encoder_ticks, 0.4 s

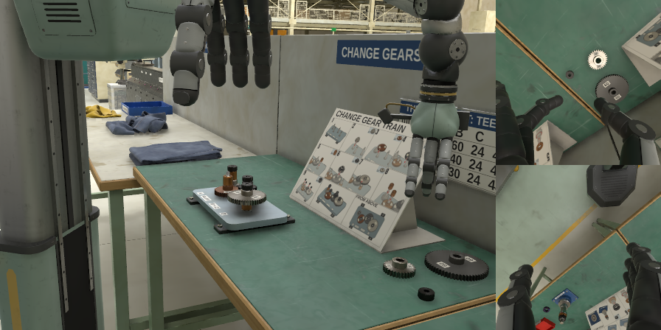R joints -5 122 11 130 -72 27 49, 375 -398 422, 0 0 -100, 0 100 0, 126, tips 0 -75 145, 23 74 147, 0 74 147, -23 74 147. L joints 95 11 -116 69 -68 13 50, 616 85 212, 0 1 -100, 16 99 1, 43, tips 0 31 144, 23 -100 132, 0 -29 146, -23 -102 129. Torso joints 939. Base. Camera 503 -796 450, -24 94 -25, 97 25 2
1993,3438,2171,3522,1234,2357,2601,126,0,-75,145,23,74,147,0,74,147,-23,74,147,3123,2172,730,2829,1274,2191,2620,43,0,31,144,23,-100,132,0,-29,146,-23,-102,129,939,0,0,2048

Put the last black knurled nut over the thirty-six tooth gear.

1992,3439,2173,3523,1235,2358,2603,126,0,-75,145,23,74,147,0,74,147,-23,74,147,3124,2174,730,2831,1274,2190,2621,43,0,31,144,23,-103,128,0,-29,146,-23,-103,129,939,1,0,2009
